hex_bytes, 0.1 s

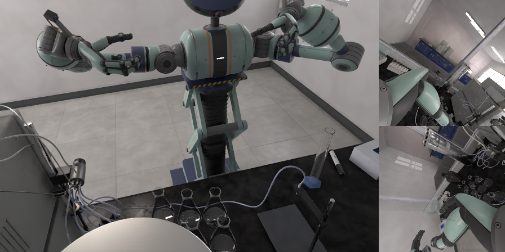R -165 232 657, 95 -10 31, 31 53 -78, 62, tips 15 8 125, 24 86 125, 6 85 125, -10 40 66. L 216 267 765, -85 28 -44, -47 -4 88, 96, tips 15 12 123, 21 -106 124, 4 -106 125, -13 -107 122. Camera 1594, -4 60 80, 100 6 0

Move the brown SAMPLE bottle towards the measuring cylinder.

7C18B376D87696A8215A3800800800800800800800800800800800800800800800800800800000800800800800800800800800800800800800
